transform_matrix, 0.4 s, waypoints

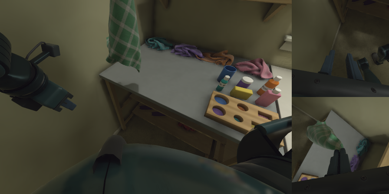R 499 -76 1294, 49 9 -87, 87 -1 49, 2. L 367 165 959, 33 -1 -94, -61 -76 -21, 28. Base. Head -14 48. Camera 107 -18 1225, 64 -16 -75, -24 -97 0
right matrix: -0.038 0.873 0.485 0.499 0.996 -0.006 0.089 -0.076 0.081 0.487 -0.870 1.294; gripper: 0.002
left matrix: 0.716 -0.614 0.334 0.367 -0.649 -0.761 -0.008 0.165 0.259 -0.211 -0.943 0.959; gripper: 0.028
base: 0.000 0.000 0.000
head: -0.241 0.846

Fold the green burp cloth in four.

right matrix: -0.040 0.873 0.487 0.498 0.996 -0.004 0.089 -0.077 0.080 0.488 -0.869 1.295; gripper: 0.003
left matrix: 0.713 -0.615 0.337 0.366 -0.652 -0.758 -0.006 0.165 0.259 -0.215 -0.942 0.959
base: -0.100 -0.016 -0.167
head: -0.234 0.845
